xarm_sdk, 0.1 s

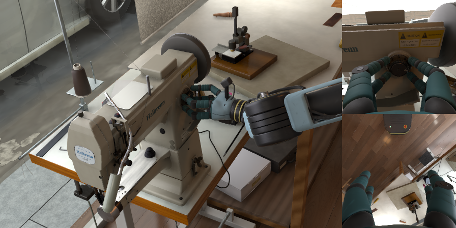R 513 21 1272, 0 0 -100, 0 100 0, 112, tips 19 -66 131, 19 66 131, -19 66 131, -19 -66 131. L 529 560 1069, 71 71 0, 71 -71 -5, 35, tips 19 26 131, 19 -25 131, -19 -25 131, -19 25 131. Camera -499 794 1782, 80 -14 -58, -24 -97 -10
right.set_servo_cartesian([513.3, 20.6, 1271.7, -179.9, -0.1, -180.0])
right.set_gripper_position(850)
right.move_thumb(18.6, -65.8, 131.2)
right.move_index(18.6, 65.7, 131.2)
right.move_middle(-18.6, 65.7, 131.2)
right.move_ring(-18.6, -65.7, 131.2)
left.set_servo_cartesian([529.1, 560.2, 1069.0, -91.8, -87.1, -43.3])
left.set_gripper_position(263)
left.move_thumb(18.5, 25.6, 130.5)
left.move_index(18.6, -25.1, 130.6)
left.move_middle(-18.6, -25.1, 130.7)
left.move_ring(-18.6, 24.9, 131.0)

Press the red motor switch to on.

right.set_servo_cartesian([513.4, 20.3, 1271.7, -179.9, -0.1, -180.0])
left.set_servo_cartesian([525.5, 557.6, 1069.8, -89.5, -87.1, -45.7])
left.set_gripper_position(260)
left.move_thumb(18.2, 25.5, 130.5)
left.move_index(18.6, -24.5, 130.5)
left.move_middle(-18.6, -24.6, 130.7)
left.move_ring(-18.6, 24.8, 130.9)
